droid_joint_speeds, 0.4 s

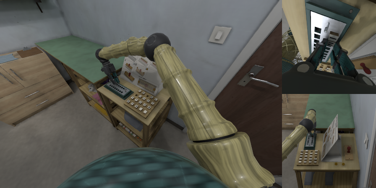R joints 109 -9 52 58 -48 -94 4, 797 158 54, -28 -31 -91, 74 -67 0, 22. Torso joints 512. Head -5 46. Camera 131 -7 562, 70 -6 -71, -8 -100 0

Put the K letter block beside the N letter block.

[0.02, 0.00, 0.01, 0.01, 0.01, -0.01, 0.00, 0.68, 0.000, 0.00, 0.00]
